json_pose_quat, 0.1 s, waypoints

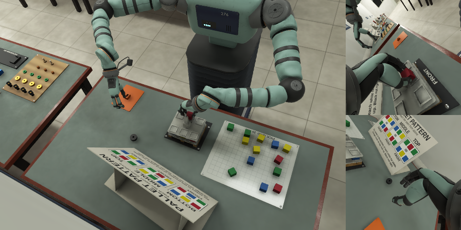R 560 -250 149, -5 14 -99, 94 33 0, 38, tips 12 13 105, 18 64 105, 3 64 105. L 481 22 86, 0 0 -100, -4 100 0, 19, tips 13 -25 104, 19 -57 105, 4 -57 105. Base. Camera 1024 313 1008, -46 -32 -83, -43 89 -11
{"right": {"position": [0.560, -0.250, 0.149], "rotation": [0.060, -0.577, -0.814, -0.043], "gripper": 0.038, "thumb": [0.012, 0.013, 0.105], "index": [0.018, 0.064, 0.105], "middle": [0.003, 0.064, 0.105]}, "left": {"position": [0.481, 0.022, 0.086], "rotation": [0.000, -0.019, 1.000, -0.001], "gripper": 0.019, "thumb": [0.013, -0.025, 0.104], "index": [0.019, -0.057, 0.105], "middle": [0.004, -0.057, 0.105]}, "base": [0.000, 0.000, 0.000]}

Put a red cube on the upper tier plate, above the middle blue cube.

{"right": {"position": [0.560, -0.250, 0.150], "rotation": [0.061, -0.577, -0.813, -0.047], "gripper": 0.039, "thumb": [0.013, 0.013, 0.105], "index": [0.019, 0.064, 0.105]}, "left": {"position": [0.482, 0.022, 0.080], "rotation": [-0.007, -0.010, 1.000, -0.015], "gripper": 0.004, "thumb": [0.016, -0.049, 0.094], "index": [0.017, -0.041, 0.100], "middle": [0.004, -0.050, 0.103]}, "base": [0.000, 0.001, -0.001]}
